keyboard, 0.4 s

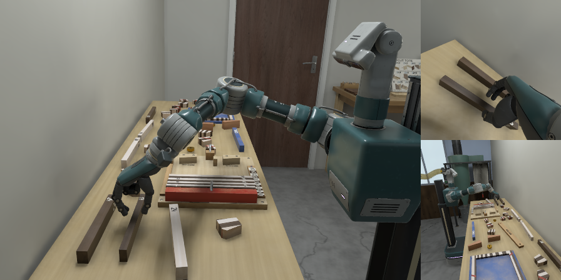R -173 439 763, 1 100 1, -100 1 -1, 31, tips 15 24 124, 24 69 126, 6 70 126, -10 40 66, -21 39 59. Base. Camera 1316, 1 32 95, 100 -3 0

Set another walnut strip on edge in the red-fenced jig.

> a2 f22 w1 x14 thumb 0 7 0 index 0 -9 0 middle 0 -8 0
